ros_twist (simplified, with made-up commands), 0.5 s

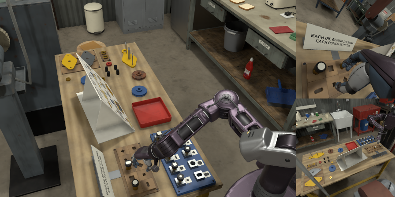R 472 90 923, 0 0 -100, 89 45 0, 37, tips 13 14 104, 20 64 106, 6 64 105, -8 33 55, -18 33 50. Base. Camera -82 446 1843, 63 -43 -65, -57 -83 1

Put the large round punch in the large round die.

twist: {linear: {x: -0.029, y: 0.071, z: -0.042}, angular: {x: -0.02, y: 0.01, z: 0.08}}
gripper: {position: 0.038}
thumb: {thumb_x: 0.000, thumb_y: 0.000, thumb_z: 0.000}
index: {index_x: 0.000, index_y: 0.000, index_z: 0.000}
middle: {middle_x: 0.000, middle_y: 0.000, middle_z: 0.000}
ring: {ring_x: 0.000, ring_y: 0.000, ring_z: 0.000}
little: {little_x: 0.000, little_y: 0.000, little_z: 0.000}
cmd_vel: {linear: {x: 0.000, y: 0.000}, angular: {z: 0.000}}
